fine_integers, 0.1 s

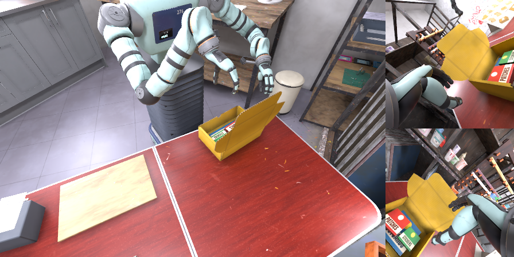R 528 -44 281, 11 1 -99, 98 14 11, 72, tips 13 -3 105, 18 81 105, 3 82 105. L 523 192 148, 39 -24 -89, -80 38 -46, 35, tips 13 -16 105, 17 -63 105, 3 -63 106. Base. Camera 893 -396 636, -57 34 -75, 55 83 -5
52777,-4418,28051,20095,23148,1179,7204,1304,-294,10453,1764,8135,10538,309,8204,10540,52274,19217,14769,-15102,24340,-6282,3468,1298,-1584,10486,1738,-6350,10503,336,-6274,10573,0,0,0

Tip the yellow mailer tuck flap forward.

55135,-4543,28868,20436,22752,1257,5393,1298,548,10449,1763,7446,10589,310,7519,10541,52518,17418,13752,-17220,24174,-5546,3476,1305,-1567,10488,1736,-6320,10545,336,-6277,10576,0,0,0
